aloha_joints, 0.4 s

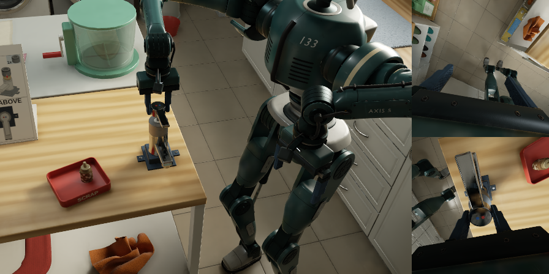R joints 98 45 -99 111 -86 85 -8, 423 -173 192, 0 -1 -100, 96 -29 0, 43. L joints -17 121 24 124 117 -77 42, 347 305 287, 0 0 -100, 0 -100 0, 110. Torso joints 474. Base. Camera 950 748 1023, -46 -59 -66, -82 56 7
[-0.301, 2.115, 0.421, 2.169, 2.045, -1.343, 0.740, 1.00, 1.709, 0.785, -1.735, 1.938, -1.505, 1.485, -0.138, 0.39, 0.474, 0.000, 0.000, 0.000]

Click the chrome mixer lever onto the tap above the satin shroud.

[-0.301, 2.114, 0.421, 2.169, 2.044, -1.343, 0.740, 1.00, 1.697, 0.786, -1.739, 1.942, -1.517, 1.472, -0.140, 0.27, 0.474, 0.000, 0.000, 0.000]
